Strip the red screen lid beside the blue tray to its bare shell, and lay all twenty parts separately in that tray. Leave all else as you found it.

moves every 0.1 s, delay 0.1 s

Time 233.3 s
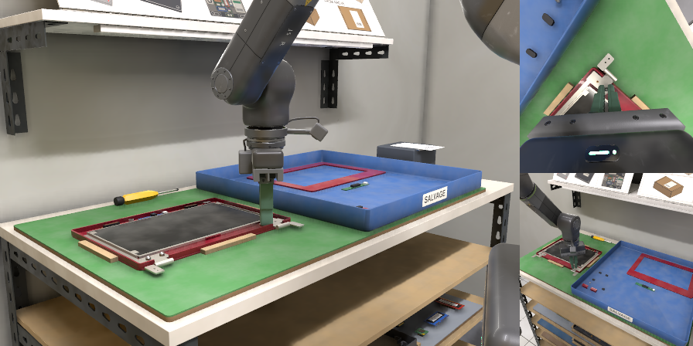C512 R501562452500600500528500404006e527427407

R501499499500442500500
R501499499500442500500
R501499499500442500500
R501499499500442500500
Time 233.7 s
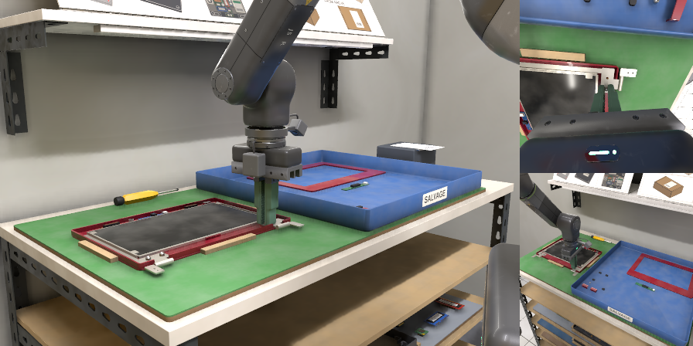C512 R501562452500600500592500461006e527426407

R501499499500442500500
R501499499500442500500
R501499499500442499500
R501499499500442499500
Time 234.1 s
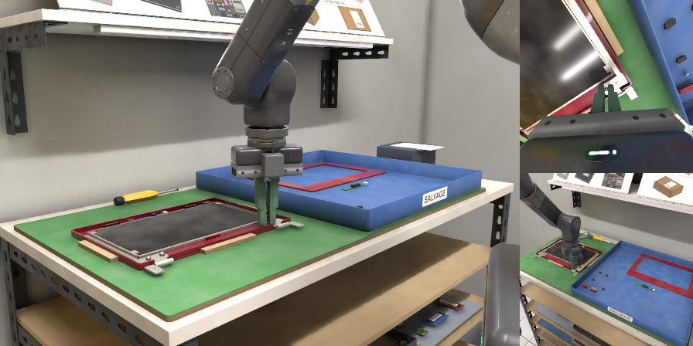C512 R501562452500600500588500547006e527426407

R501499499500442500500
R501499499500442500500
R501499499500442500500
R501499499500442500500
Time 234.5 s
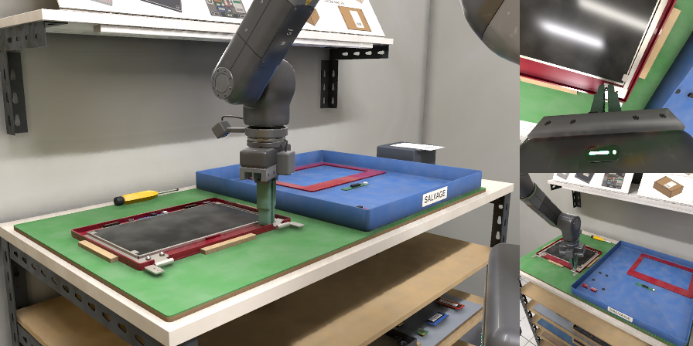C512 R501562452500600500519500598006e527427407

R501499499500442500500
R501499499500442500500
R501499499501442500500
R501499499501442500500
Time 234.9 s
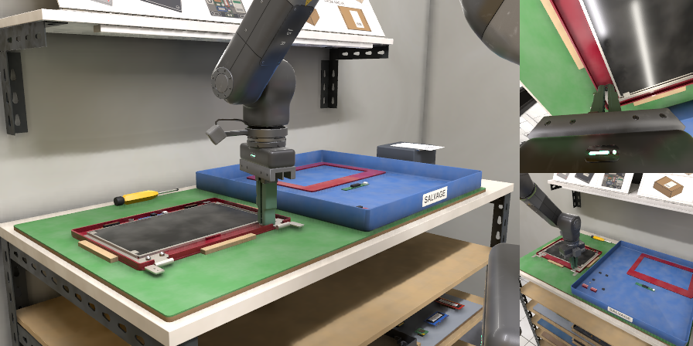C512 R501562452500600500435500576006e527426407

R501499499500442500500
R501499499500443500500
R501499499500442500500
R501499499500442500500
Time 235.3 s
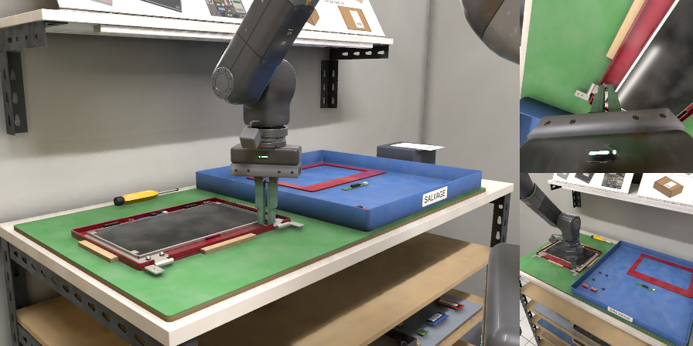C512 R501562452500600500400500498006e527426407

R501500499500446500510
R501500499500467500507
R501500499500489500500
hold
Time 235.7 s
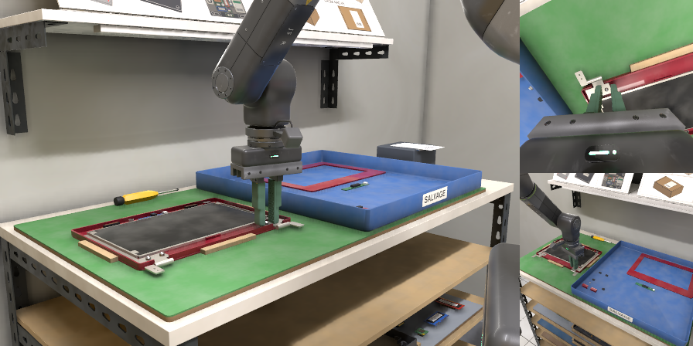C512 R501562452500600500414500448016e527427407

hold
hold
hold
hold
R500495499500511500500
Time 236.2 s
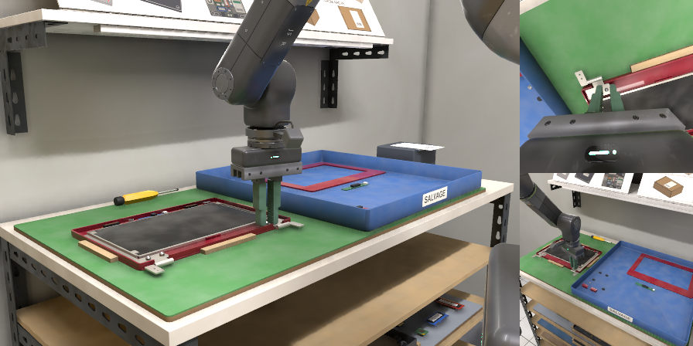C512 R501562452500600500414500449013e527427407

R500492499500524500500
R500494500500538500500
R500497500500550500500
R500499499500555500500
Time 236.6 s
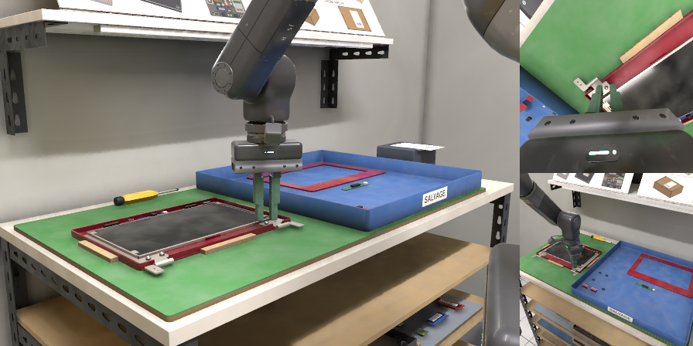C512 R501560452500600500400500502013e528425407

R501499499500556500500
R501499499500556500500
R501499499500556500500
R500500499500556500500
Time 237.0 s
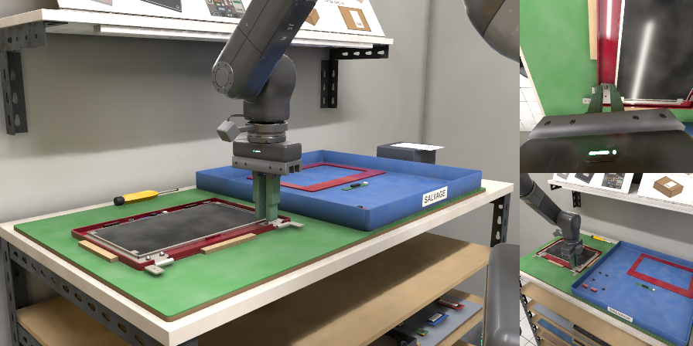C512 R501560452499600500436500577013e528425406

R500500499500556500500
R501499499500555500500
R501499499500555500500
R500499499500556500500
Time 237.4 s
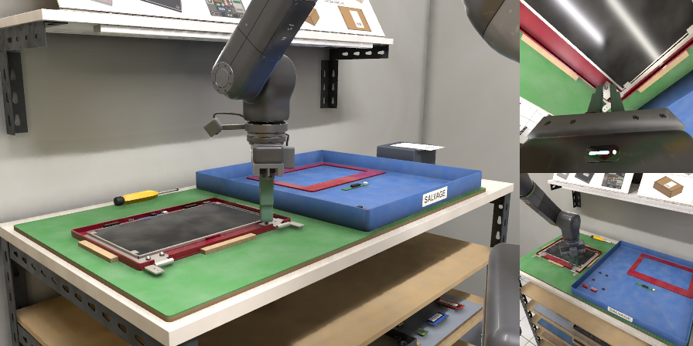C512 R501560452500600500516500599013e528425406

R500499499500556500500
R501499499500556500500
R501499499500556500500
R501500500500556500500
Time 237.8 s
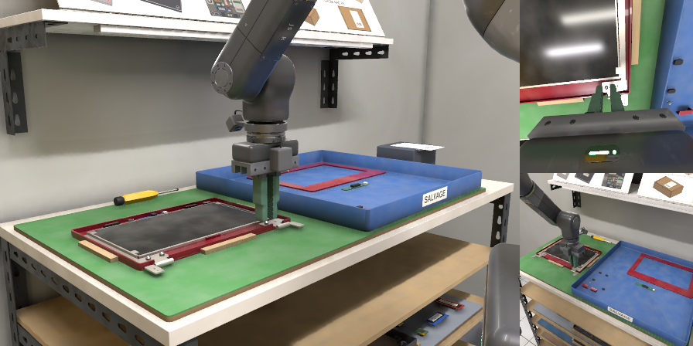C512 R501560452500600500586500552013e527425406

R500500500500556500500
R500499499500556501500
R500499499500555501500
R501499499500555500500
